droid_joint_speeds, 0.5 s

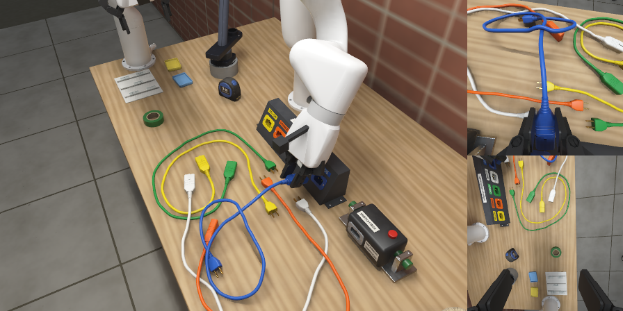R joints 44 -2 1 99 6 78 -3, 389 31 365, 0 13 -99, 73 -68 -9, 89. L joints -84 -6 65 148 60 30 -99, 467 429 98, 38 -25 -89, -50 -87 3, 27. Camera 1080 622 761, -63 -36 -69, -44 89 -6

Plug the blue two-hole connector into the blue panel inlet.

[0.00, 0.00, 0.00, 0.00, 0.00, 0.00, 0.00, 0.00, -0.03, 0.06, -0.12, 0.01, -0.02, 0.09, -0.36, 1.00]
